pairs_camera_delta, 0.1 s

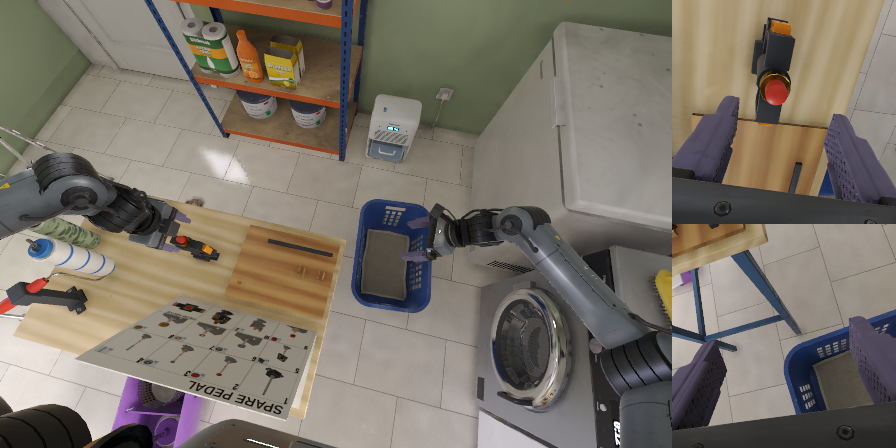R 210 47 788, -64 16 75, 30 -84 44, 94. L -397 25 694, -2 25 97, 23 -94 25, 66. Base. Camera 845, 0 -36 -93

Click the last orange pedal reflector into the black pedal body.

R: position x=+0 y=+0 z=+0 | L: position x=-31 y=-15 z=-14 rotation rx=+3.5 ry=-1.4 rz=+0.5 grip=+4
